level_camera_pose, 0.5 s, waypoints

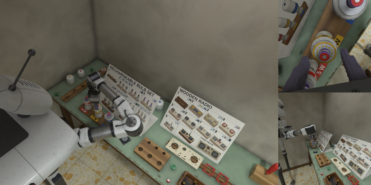R -191 1065 843, 0 100 0, 3 0 -100, 56. Base. Camera 1199, 5 74 67, 100 -7 0
R452766461500600500503500400056 B500500500

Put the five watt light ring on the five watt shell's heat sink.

R452759461501600500504500400056
